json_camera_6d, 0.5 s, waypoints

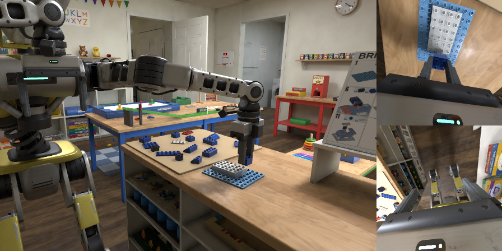R -312 -41 585, -1 97 23, -78 14 -61, 110. L 180 101 770, -1 97 23, 72 -15 68, 30. Base. Camera 1144, 1 -97 -23
{"right": {"position": [-0.312, -0.041, 0.585], "rotation": [0.629, 0.183, -0.756, -0.777, 0.139, -0.613], "gripper": 0.110}, "left": {"position": [0.180, 0.101, 0.770], "rotation": [-0.695, -0.173, 0.698, 0.719, -0.154, 0.678], "gripper": 0.030}, "base": [0.000, 0.000, 0.000]}

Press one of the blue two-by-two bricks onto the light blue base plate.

{"right": {"position": [-0.312, -0.042, 0.585], "rotation": [0.629, 0.183, -0.755, -0.777, 0.140, -0.614], "gripper": 0.110}, "left": {"position": [0.182, 0.121, 0.766], "rotation": [-0.699, -0.167, 0.695, 0.715, -0.153, 0.682], "gripper": 0.000}, "base": [0.000, 0.000, 0.000]}
